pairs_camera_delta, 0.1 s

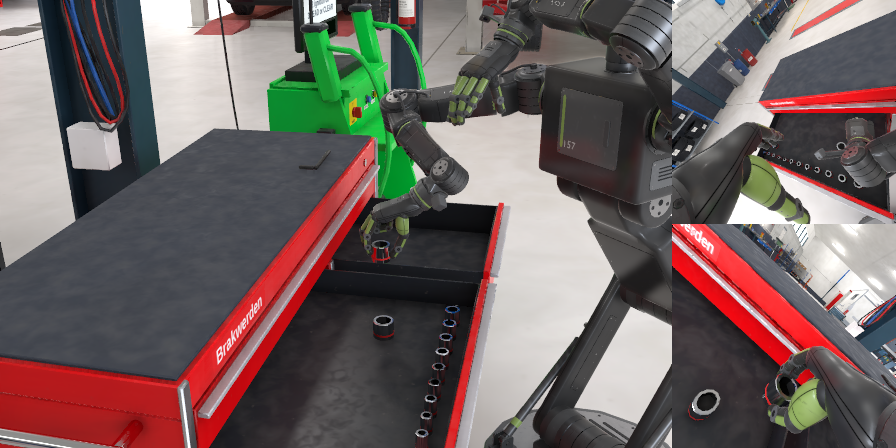R 99 57 1709, -19 90 40, -98 -21 1, 34, tips 16 20 125, 24 70 125, 6 70 125, -10 43 56, -22 42 51. L 272 -215 1497, 3 92 38, 87 -22 45, 96, tips 15 12 123, 21 -106 124, 4 -106 125, -13 -107 122, -28 -104 102. Camera 1606, -3 -92 -38

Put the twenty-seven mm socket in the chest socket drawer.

R: position x=+16 y=+49 z=+11 rotation rx=+0.0 ry=+0.0 rz=-0.2 grip=-15 thumb thumb_x=+2 thumb_y=+22 thumb_z=-5 index index_x=-2 index_y=-11 index_z=-3 middle middle_x=+0 middle_y=-8 middle_z=-3 ring ring_x=+0 ring_y=-1 ring_z=+0 little little_x=+0 little_y=+0 little_z=+0 | L: position x=+0 y=+0 z=+0 rotation rx=+0.0 ry=-0.1 rz=+0.1
